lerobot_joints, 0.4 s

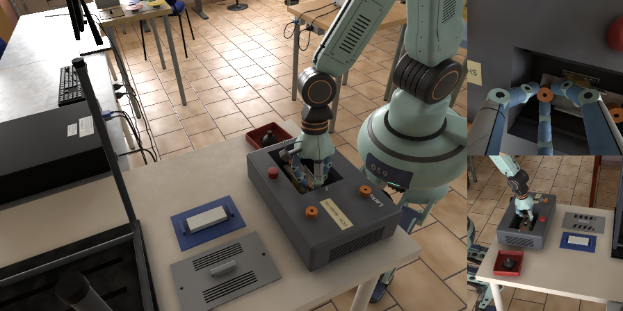R joints 17 5 131 29 32 87, 342 -59 75, 13 16 -98, -61 -77 -21, 21, tips 0 -19 148, 16 9 147, -17 9 148. Torso joints 138. Base. Camera 825 254 664, -46 -60 -65, -74 67 -9
{"j1.pos": 17.3, "j2.pos": 4.8, "j3.pos": 131.0, "j4.pos": 28.9, "j5.pos": 31.5, "j6.pos": 87.1, "grip.pos": 15, "thumb_x.pos": 0.0, "thumb_y.pos": -18.6, "thumb_z.pos": 147.6, "index_x.pos": 15.7, "index_y.pos": 9.1, "index_z.pos": 147.4, "middle_x.pos": -16.7, "middle_y.pos": 8.8, "middle_z.pos": 147.8, "t1.pos": 137.5, "forward.pos": 0.0, "left.pos": 0.0, "turn_left.pos": 0.0}

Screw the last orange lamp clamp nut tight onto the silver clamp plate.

{"j1.pos": 16.8, "j2.pos": 4.2, "j3.pos": 132.2, "j4.pos": 29.2, "j5.pos": 29.4, "j6.pos": 94.2, "grip.pos": 3, "thumb_x.pos": 0.0, "thumb_y.pos": -1.7, "thumb_z.pos": 138.2, "index_x.pos": -3.5, "index_y.pos": -2.1, "index_z.pos": 135.0, "middle_x.pos": 4.8, "middle_y.pos": -2.6, "middle_z.pos": 134.5, "t1.pos": 137.5, "forward.pos": 0.0, "left.pos": 0.0, "turn_left.pos": 0.0}
